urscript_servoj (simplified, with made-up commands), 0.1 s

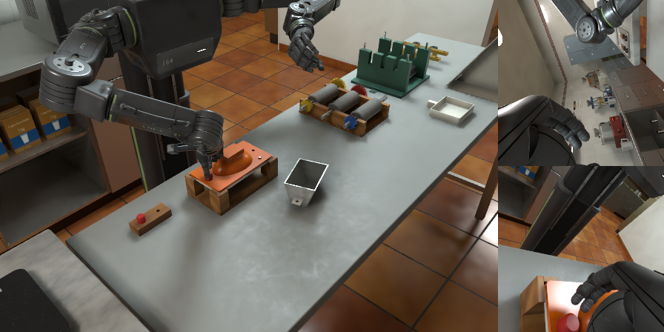R joints 95 43 -115 96 130 -74 -105, 416 -159 99, 0 0 -100, -82 58 0, 30, tips 12 18 104, 20 60 106, 5 61 105, -8 34 55, -18 33 48. L joints 86 65 -87 135 14 -32 15, 521 110 322, 92 -5 -40, -8 95 -31, 25, tips 13 -20 104, 18 -59 105, 4 -58 106, -10 -59 102, -23 -60 92. Torso joints 759. Base. Camera 1179 -634 761, -63 50 -59, 65 76 -4
right: servoj([1.6519, 0.7508, -2.0084, 1.6841, 2.2633, -1.2902, -1.8400])
right: rq_move(160)
right: set_thumb([0.012, 0.018, 0.104])
right: set_index([0.020, 0.060, 0.106])
right: set_middle([0.005, 0.061, 0.105])
right: set_ring([-0.008, 0.034, 0.055])
right: set_little([-0.018, 0.033, 0.048])
left: servoj([1.5030, 1.1411, -1.5112, 2.3516, 0.2503, -0.5630, 0.2676])
left: rq_move(175)
left: set_thumb([0.013, -0.020, 0.104])
left: set_index([0.018, -0.059, 0.105])
left: set_middle([0.004, -0.058, 0.106])
left: set_ring([-0.010, -0.059, 0.102])
left: set_little([-0.023, -0.060, 0.092])
set_torso([0.759])
set_base([0.000, 0.000, 0.0000])

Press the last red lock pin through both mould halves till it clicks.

right: servoj([1.7111, 0.7828, -2.0023, 1.7169, 2.2917, -1.3282, -1.8150])
right: rq_move(144)
right: set_thumb([0.012, 0.016, 0.105])
right: set_index([0.020, 0.063, 0.105])
right: set_middle([0.005, 0.064, 0.106])
right: set_ring([-0.009, 0.033, 0.055])
left: servoj([1.4996, 1.1409, -1.5108, 2.3517, 0.2461, -0.5630, 0.2692])
left: rq_move(174)
left: set_thumb([0.013, -0.020, 0.105])
set_base([0.000, 0.000, -0.0001])
